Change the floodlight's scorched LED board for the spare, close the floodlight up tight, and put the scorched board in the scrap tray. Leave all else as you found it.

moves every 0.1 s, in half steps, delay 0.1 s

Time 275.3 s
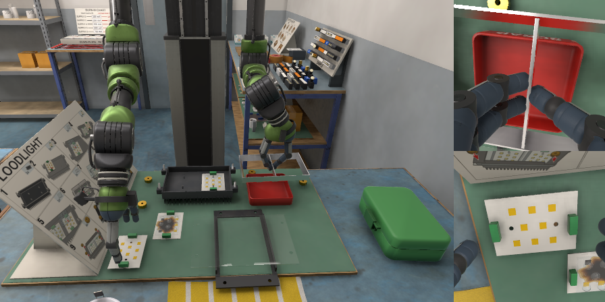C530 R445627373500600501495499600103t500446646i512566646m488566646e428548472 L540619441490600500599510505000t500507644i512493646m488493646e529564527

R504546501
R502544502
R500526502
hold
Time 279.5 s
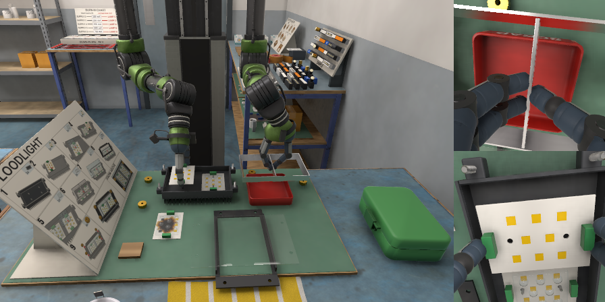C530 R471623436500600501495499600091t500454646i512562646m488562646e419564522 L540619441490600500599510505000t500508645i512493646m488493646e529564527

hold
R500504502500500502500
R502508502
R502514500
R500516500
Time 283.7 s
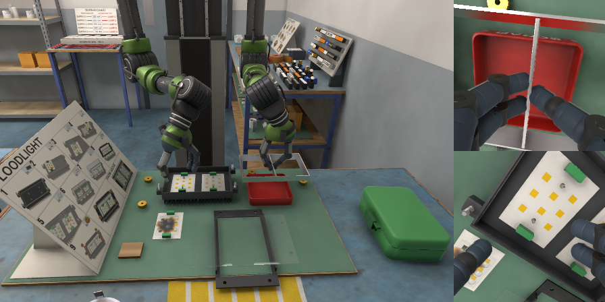C530 R470619429501600500576499565068t500459645i512544646m488543646e429562510 L540619441490600500599510505000t500508645i512493646m488493646e529564527

R491482468490614488500t500504500i500496500m500497500
R491486468487610482500t500498500
R491490468481610470500
R491494470476610462500
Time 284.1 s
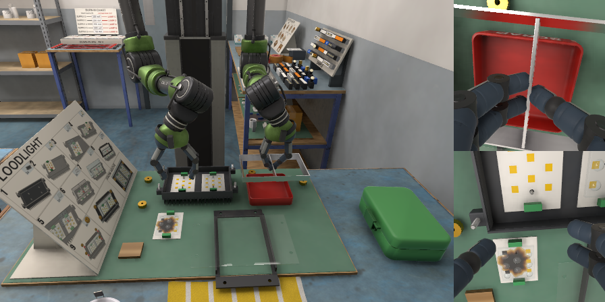C530 R469616422507599491600493502062t500461645i512541646m488541646e434559500 L540619441490600500599510505000t500508645i512493646m488493646e529564527

R490496472477614458500
R490498474483618455500
R492500472493622458500
R492502472504624462500
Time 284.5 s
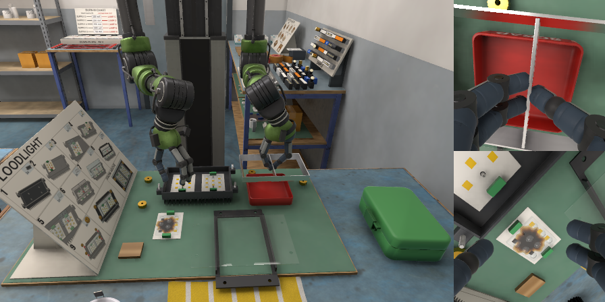C530 R469615417519593469573466441063t500459645i512540646m488540646e431560500 L540619442490600500599510505000t500508645i512493646m488493646e529564527

R495504471517624468500
R495508471529622474500
R495512469539620482500
R495516467549616488500
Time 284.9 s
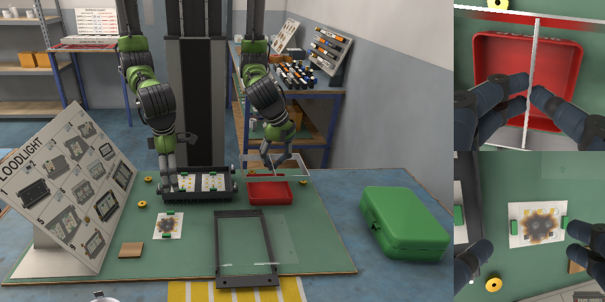C530 R468617411511594468506467406063t500459645i512540646m488540646e430558494 L540619441490600500599510505000t500508645i512493646m488493646e529564527

R496522465548614492500
R494528464542612493500
R493534466531612495500
R493536468523612498500
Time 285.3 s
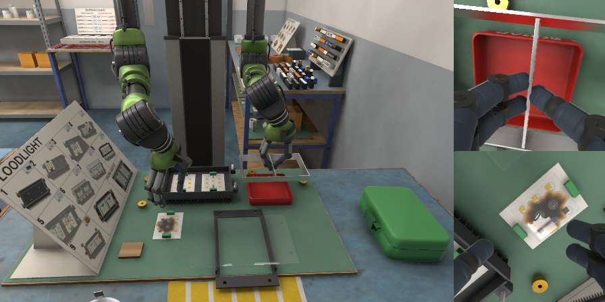C530 R467621405501600491440494420063t500459645i512540646m488540646e432552479 L540619441490600500599510505000t500508645i512493646m488493646e529564527

R495534471512610498500
R494532473506602499500
R495526479500586500500
R496520485498566500500
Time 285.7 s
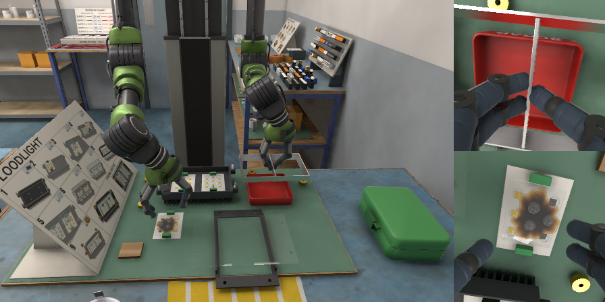C530 R466627399499600500404499472063t500459645i512540646m488540646e430550476 L540619441490600500599510505000t500508645i512493646m488493646e529564527

R497510493498538500500
R499502496
R500500500498504500500
R500500502
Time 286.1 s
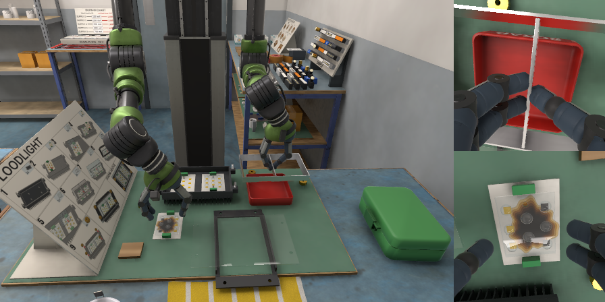C530 R465630398499600500400499495063t500459645i512540646m488540646e429552478 L540619441490600500599510505000t500508645i512493646m488493646e529564527

hold
R500502502
R500518502
R500536502500500502500
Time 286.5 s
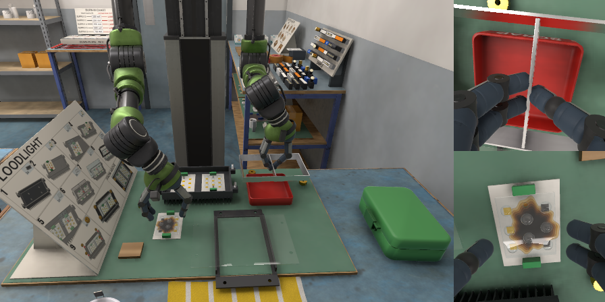C530 R466630398500600500400499495063t500459645i512540646m488540646e429552479 L540619441490600500599510505000t500508645i512493646m488493646e529564527

R500544502
R500540502
R500524502
hold
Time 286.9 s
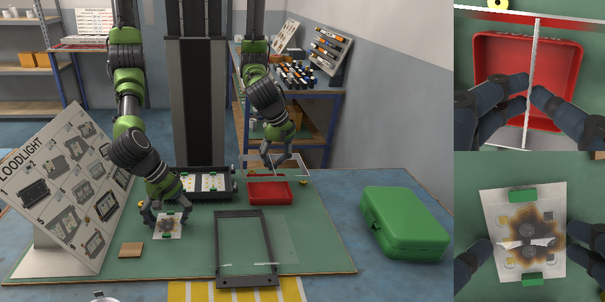C530 R466637398499600500400499495063t500459645i512540646m488540646e430550476 L540619441490600500599510505000t500508645i512493646m488493646e529564527

hold
hold
hold
hold
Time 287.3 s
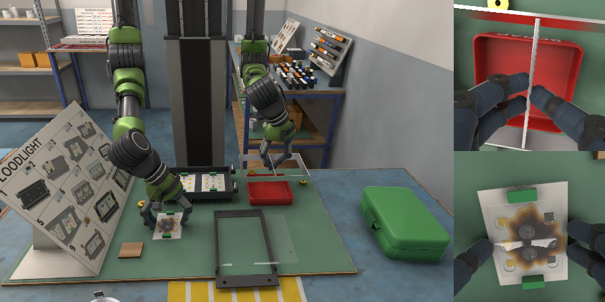C530 R466638398499600500400499495063t500460645i512540646m488540646e430550475 L540619442490600500599510505000t500508645i512493646m488493646e529564527

Rt500503500i500497500m500497500
Rt500505500i500495500m500495500
hold
Ri500495500m500495500
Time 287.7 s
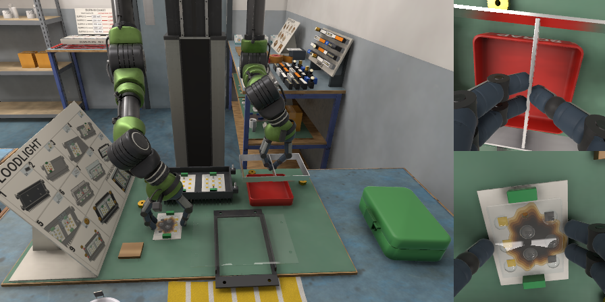C530 R466638398499600500400499495060t500460645i512537646m488538647e430550475 L540619441490600500599510505000t500508645i512493646m488493646e529564527

Rt500505500i500495500m500495500
R498502502t500500501m500495500
Rt500501500i500500501m500499500
Rt500504500i500499500m500498500
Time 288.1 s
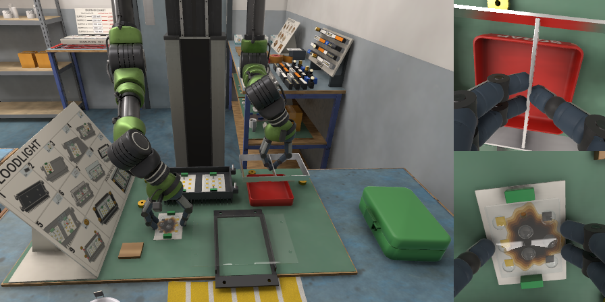C530 R466638398499600500400499495057t500461645i512534646m488535647e430550475 L540619441490600500599510505000t500508645i512493646m488493646e529564527

Rm500499500
Ri500498500
hold
R498496502
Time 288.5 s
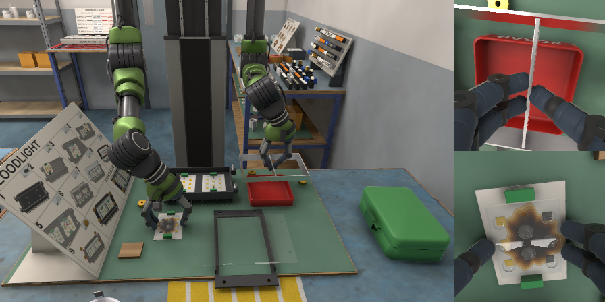C530 R466638398499600500400499495057t500461645i512535647m488535647e430550475 L540619442490600500599510505000t500508645i512493646m488493646e529564527

R498488502
R498478502
R499466504500496500500i500497499m500497499
R500450512500480500500
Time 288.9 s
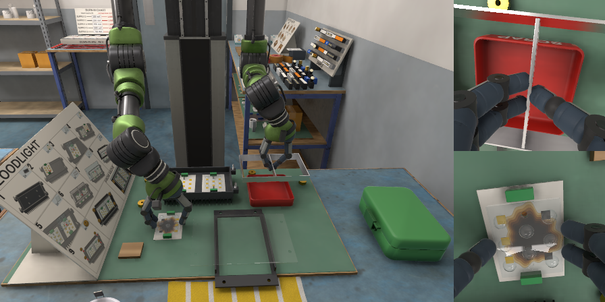C530 R466636397499600500400499495057t500462645i512535647m488536647e429550476 L540619441490600500599510505000t500508645i512493646m488493646e529564527

R502436523500456500500
R505432533500426500500
R507438544498404500500
R506454552492390501500
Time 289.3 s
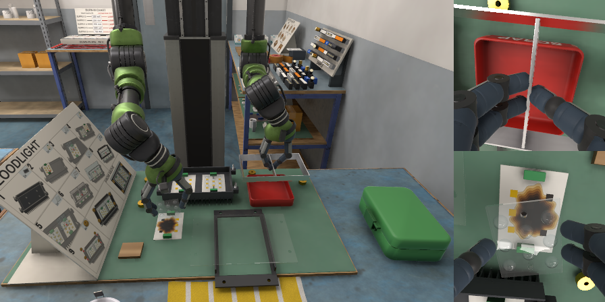C530 R466625401499600499406499466056t500462646i512535646m488535646e429552478 L540619442490600500599510505000t500508645i512493646m488493646e529564527

R507468558484384501500
R506482562473384502500
R506490562465386504500
R506496562460386508500
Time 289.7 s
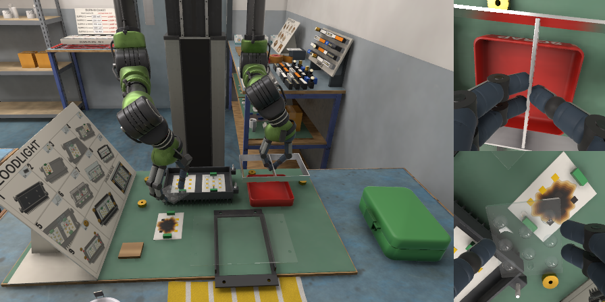C530 R467620411503599486450490414056t500462646i512535646m488535646e430554484 L540619441490600500599510505000t500508645i512493646m488493646e529564527

R505498558458384511500
R505500556461380514500
R506500552466378519500
R506500550478376525500
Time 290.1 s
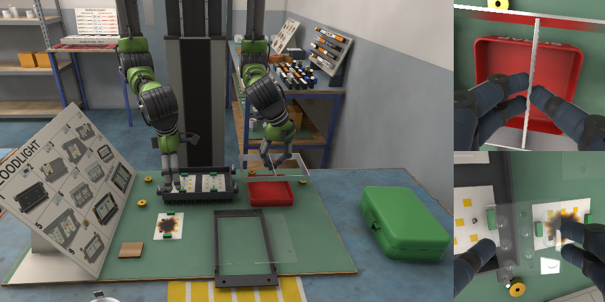C530 R468620420514593467518465408056t500462646i512535646m488535646e429560499 L540619442490600500599510505000t500508645i512493646m488493646e529564527

R506500548487376530500
R506502548500378536500
R506504548507382542500
R507510546517392543500
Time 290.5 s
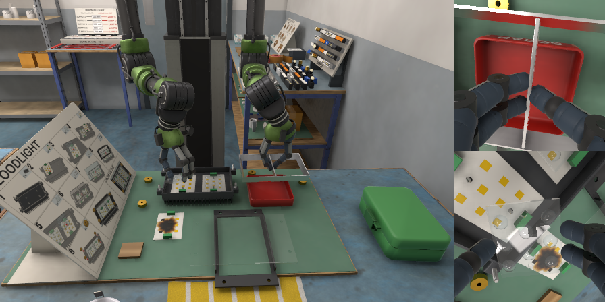C530 R470620428519594474581469450056t500462646i512535646m488535646e427562508 L540619441490600500599510505000t500508645i512493646m488493646e528564527

R507514544522406540500
R506514536523426532500
R505512529519446521500
R503508519512468512500
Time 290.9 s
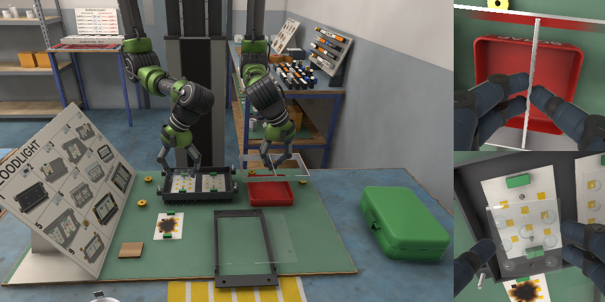C530 R471623436506600493600494499056t500462646i512535646m488535646e431562507 L540619441490600500599510505000t500508645i512493646m488493646e528564527

hold
hold
hold
R501502494506506503500
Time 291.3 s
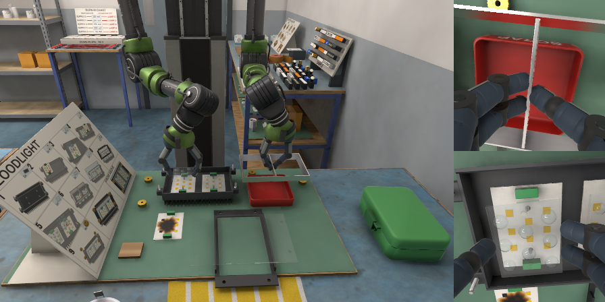C530 R471623437503600497600497508056t500462646i512535646m488535646e432561507 L540619441490600500599510505000t500508645i512493646m488493646e528564527

R504504488509510506500
R504510488
R503514496506504503500
R500518500502502500500
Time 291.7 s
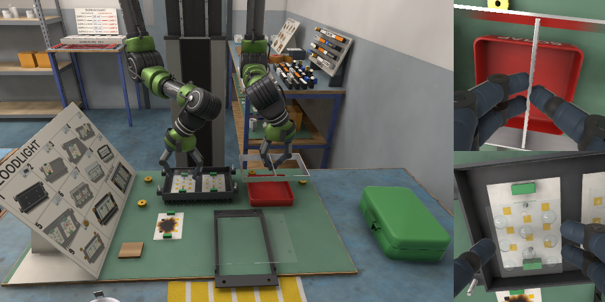C530 R472625436501600501600499504056t500462646i512535646m488535646e435560503 L540619441490600500599510505000t500508645i512493646m488493646e528564527

R500518502
R497518504
R500518502
R500518502
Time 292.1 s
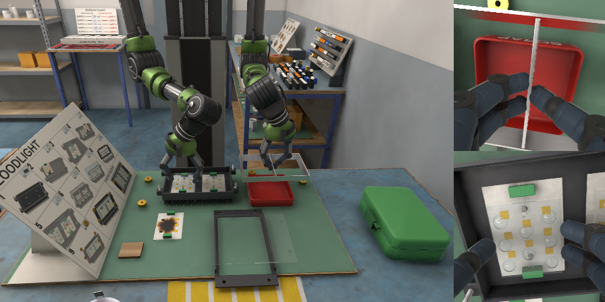C530 R472628436500600502600499503056t500462646i512535646m488535646e435560502 L540619442490600500599510505000t500508645i512493646m488493646e529564527

R500518502
R500512502
hold
hold
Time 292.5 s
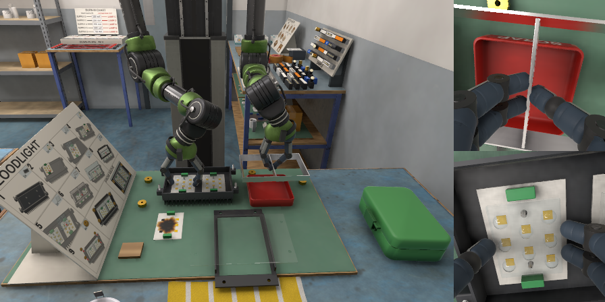C530 R472631436500600502600499503056t500462646i512535646m488535646e436560501 L540619441490600500599510505000t500508645i512493646m488493646e528564527

hold
Rt500502500i500499500m500499500
Rt500499500i500500501m500499500
Rt500498500i500502500m500502500
Rt500497500i500503500m500503500
Rt500497500i500504500m500504500
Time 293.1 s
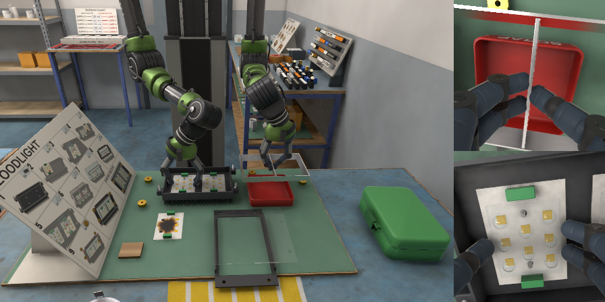C530 R472631436501600502600499503059t500460646i512536647m488536646e436560501 L540619441490600500599510505000t500508645i512493646m488493646e528564527

hold
Rt500498500
Rt500498500
Li500511495m500512494
Rt500499500
R498492502
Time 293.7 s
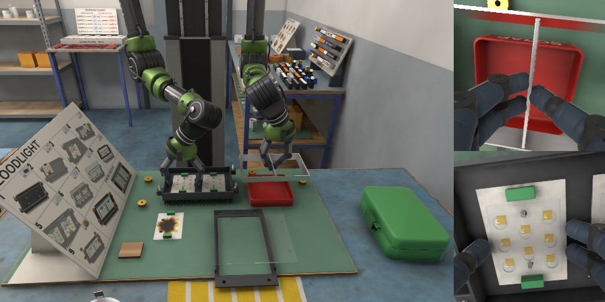C530 R472631436500600502600499503065t500457646i512539647m488539646e436560501 L540619441490600500599510505000t500508645i512493646m488493646e529564527

R498482502
R498470502t500501500i500501500m500501500
R500466502
R500464502
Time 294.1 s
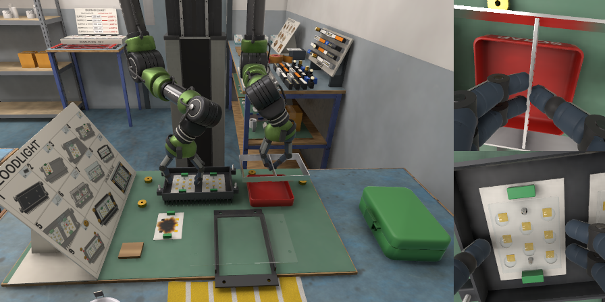C530 R472629436501600502600499503065t500457645i512539647m488539646e435560502 L540619441490600500599510505000t500508645i512493646m488493646e529564527

R500466502t500501500i500501500
R498474502
R498484502
hold
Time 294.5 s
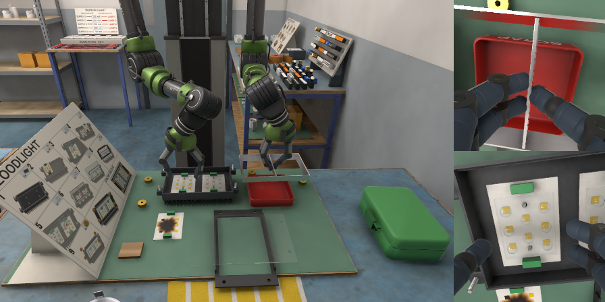C530 R472623436501600502600499504065t500458646i512540647m488540646e435560502 L540619441490600500599510505000t500508645i512493646m488493646e528564527

hold
hold
R476494500500500488500 L494488501
R452488498500498474500 L486478502
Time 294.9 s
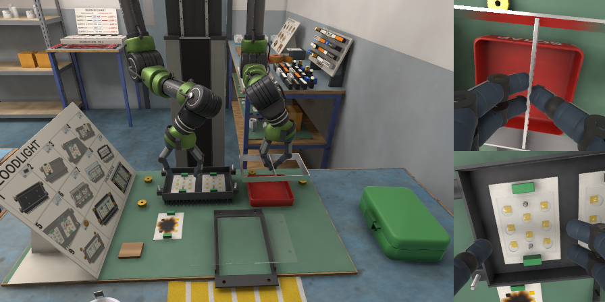C530 R472622436501600502600499503065t500458646i512540647m488540646e435560502 L540619441490600500599510505000t500508645i512493646m488493646e528564527

R419482499499498457500 L460474499
R401476498499498447500 L434480497
R397476499499498445500 L406488494
R407478499498498449500 L388494492500498500500
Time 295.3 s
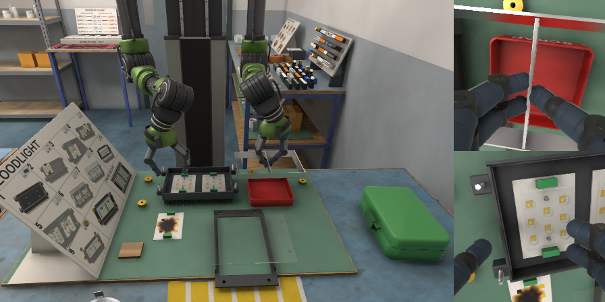C530 R461620435522597503597478504065t500458646i512540647m488540646e425563511 L535616441490600500599510505000t500508645i512493646m488493646e528564527

R427482498498498461500 L380498492
R446486497499500471500 L378500492
R470492499501500484500 L378500492498500502500
R486496502 L378500492496502501500
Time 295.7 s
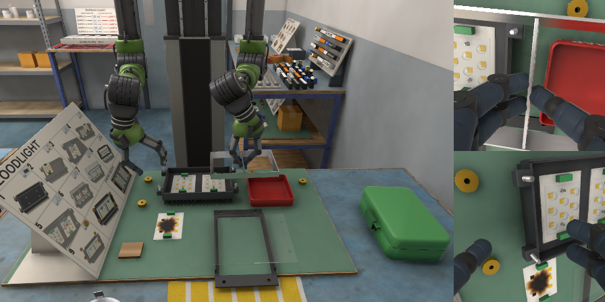C530 R447616435547588503588453505065t500458646i512540647m488540646e419564519 L514615439491600499599509506000t500508645i512493646m488493646e526563521

L380500492493504503500
L386502493493504505500
L405510496497502504500
L428520496502498502500
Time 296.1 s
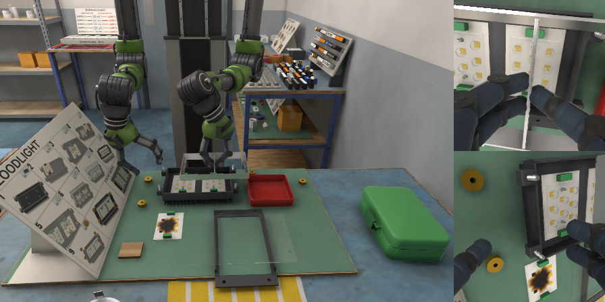C530 R445616434550587503586450505065t500458646i512540647m488540646e419564519 L493616438490599496599510504000t500508645i512493646m488493646e522563515

L458530499504498501500
L480532499504498499500
L496524501
L500510502502498500500
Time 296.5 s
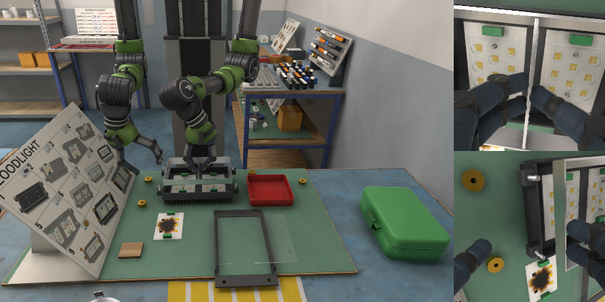C530 R445616434550587503586450505065t500458646i512540647m488540646e419564519 L483620437490599498599510505000t500508645i512493646m488493646e517561510

hold
L502498502
hold
hold
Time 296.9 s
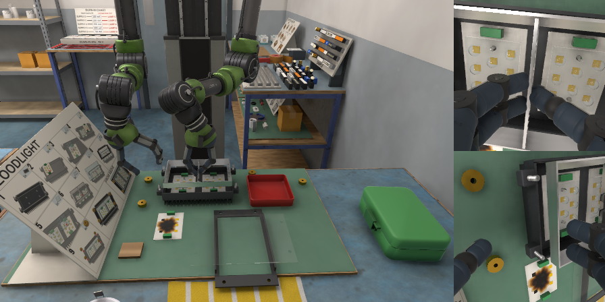C530 R445616435550587503587450505065t500458646i512540647m488540646e419564519 L483622437490600499599510505000t500508645i512493646m488493646e517561510

hold
R502498500
hold
hold
R502500502
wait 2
L500504500
L498510500
L500516500
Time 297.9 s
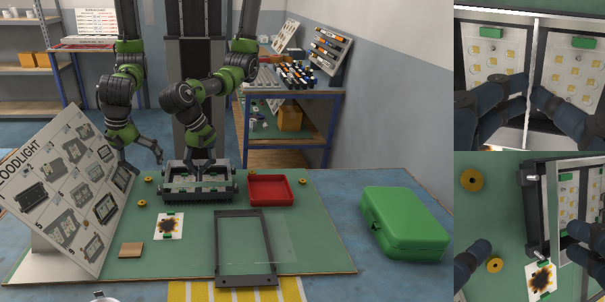C530 R446616434550587503586450505065t500458646i512540647m488540646e419564519 L483622437490600499599510505000t500508645i512493646m488493646e517561510

L500522502
L500524502
L500524502
L502524502
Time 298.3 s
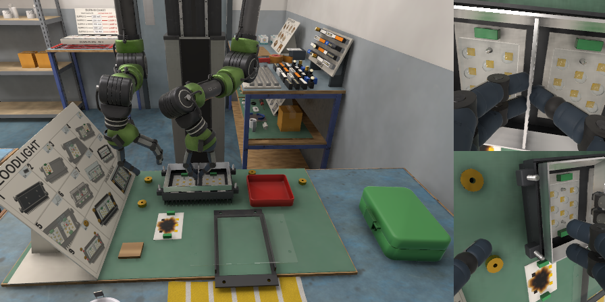C530 R446616434550587503587450505065t500458646i512540647m488540646e419564519 L483626437490600499599510506000t500508645i512493646m488493646e517561509

L502524502500500502500
L502516502
hold
hold
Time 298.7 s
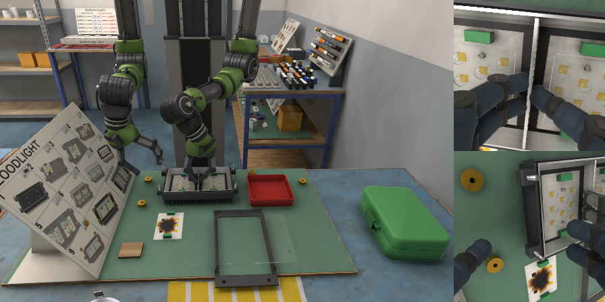C530 R446616434550587503587450505065t500458646i512540647m488540646e419564519 L483630437490599499599510505000t500508645i512493646m488493646e517561509

hold
Lt500493497i500506497m500506497
Lt500501500i500501500m500501500
Lt500502500i500499500m500499500
Lt500503500i500497500m500497500
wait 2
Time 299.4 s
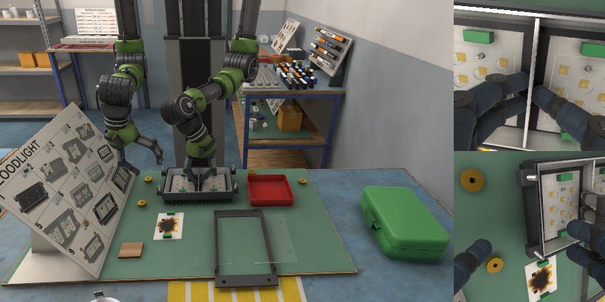C530 R446616434550587503587450505065t500458646i512540647m488540646e419564519 L483630437489599499599511506003t500511645i512491646m488491646e517561509

Lt500501500i500498500
Lt500501500m500499500
hold
Lt500501500
L500490502
L500474502
L500460502m500499500
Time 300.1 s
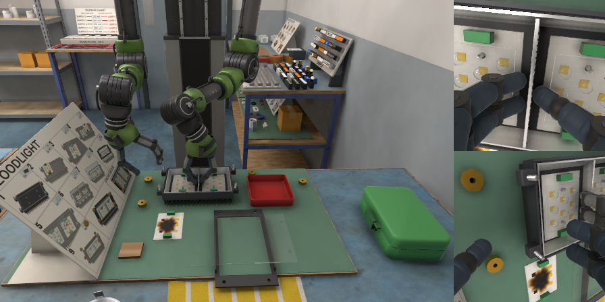C530 R446616434550587503586450505065t500458646i512540647m488540646e419564519 L483630437489599499599511506006t500512645i512489646m488489646e517561509

L502454500t500501500i500499500
L502464502
L502478502t500501501m500499501
hold
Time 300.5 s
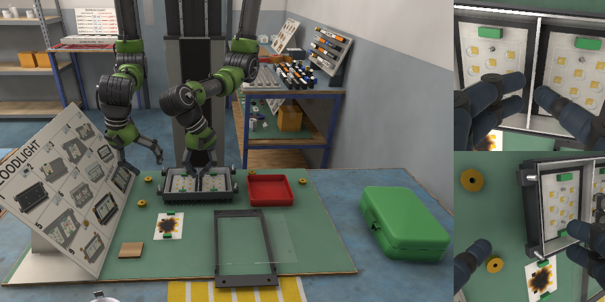C530 R446616434550587503586450505065t500458646i512540647m488540646e419564519 L483623437489599499599511505008t500513645i512488646m488488646e517561510

hold
hold
hold
R518496479t500508500i500492500m500492501 L525494482499500504500t500508500i500492501m500492500
R536494453t500512500i500488500m500488501 L549490460501500508500t500513500i500487501m500487500
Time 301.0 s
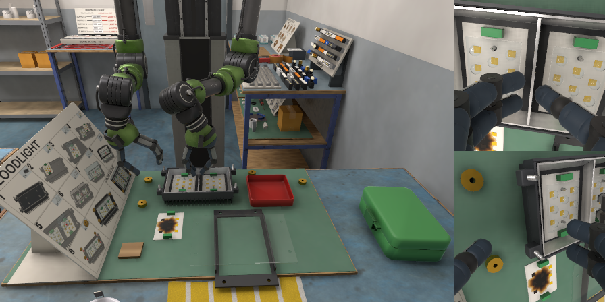C530 R446616434550587503586450505065t500458646i512540647m488540646e419564519 L483622437489599499599511505009t500514646i512488646m488487647e517561510

R557490426t500512500i500488500m500488500 L578486436500500514500i500488500
R568490410t500502500i500498500m500498500 L592484424499502518500
R573488403t500504499i500497499m500497499 L601482417499502518500
R573488401t500501500i500499500m500499500 L601480417499500518500
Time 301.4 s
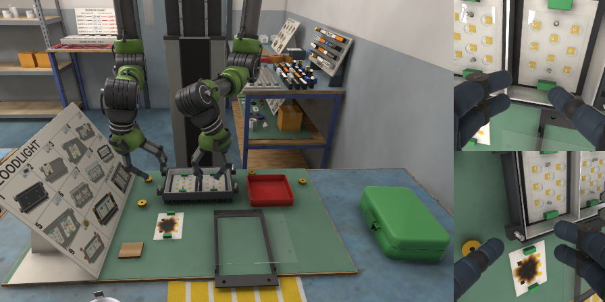C530 R454615424550587503587450505043t500469646i512529647m488529647e422562507 L494620427482598499598518505033t500526646i512476647m488476647e520561507

R573486401t500505499i500496499m500496499 L601480417499500518500
R575486401i500497500m500497500 L601478417497500518500
R575486401t500503500 L601480417497500518500
R575488401 L601480417497500518500
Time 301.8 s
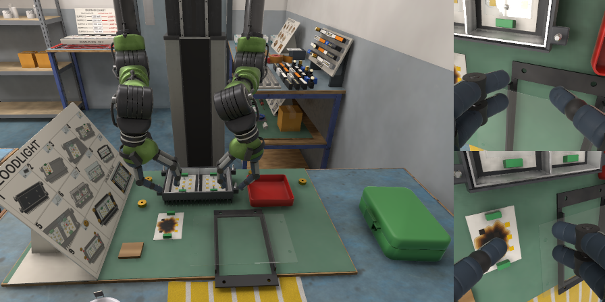C530 R467613405550587503587450505038t500472645i512527646m488527646e429556487 L511617412471596499595529505035t500527646i512474647m488474647e524559498

R568488406498502500500t500500501 L601480417499500518500
R563488413t500502500i500498500m500498500 L601480419499500518500
R552490430t500500501i500499500m500499500 L598480423499500518500
R539490448 L591480428497500516500
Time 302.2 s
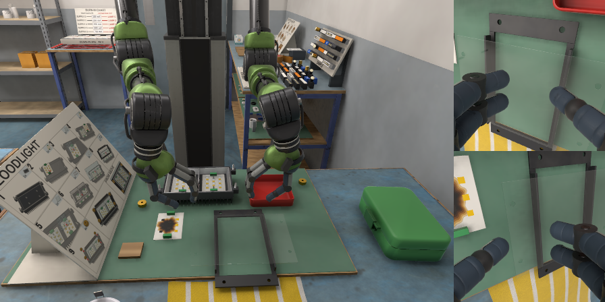C530 R480612388550587503586450505035t500474645i512526646m488526646e438544469 L529614397460591499591540505035t500527646i512474647m488474647e531553484

R523494471t500499500m500501500 L575482439498500514500
L556486455498500510500
L533490475
hold
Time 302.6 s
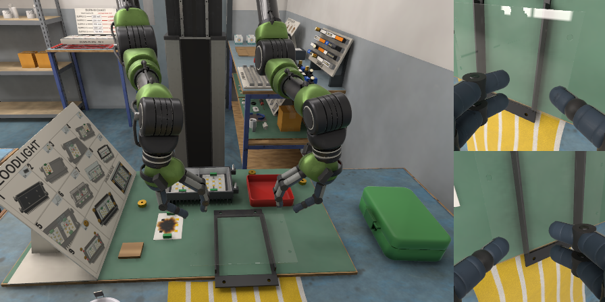C530 R485611381550587503587450505035t500473646i512525646m488525646e442535460 L543611385451587499587549504035t500527646i512474647m488474647e539543471

L502496498
hold
hold
hold
